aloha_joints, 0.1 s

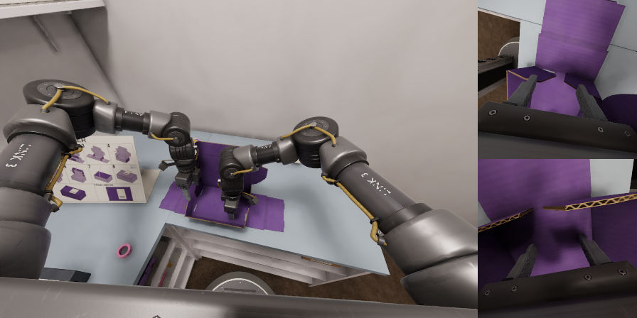R joints 83 -9 -114 86 -66 -5 103, 426 41 15, 0 0 -100, -99 14 0, 75. L joints 96 26 -119 103 -67 9 68, 462 214 88, -17 2 -99, 98 -14 -17, 71. Torso joints 768. Base. Head 3 48. Camera 124 2 663, 67 4 -74, 5 -100 0
[1.671, 0.451, -2.075, 1.799, -1.162, 0.149, 1.178, 0.65, 1.444, -0.160, -1.996, 1.500, -1.156, -0.095, 1.804, 0.68, 0.768, 0.000, 0.000, 0.000, 0.052, 0.838]

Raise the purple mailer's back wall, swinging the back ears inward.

[1.645, 0.472, -2.080, 1.840, -1.119, 0.022, 1.197, 0.48, 1.421, -0.164, -2.014, 1.471, -1.141, -0.098, 1.782, 0.69, 0.766, 0.000, 0.000, 0.000, 0.052, 0.838]
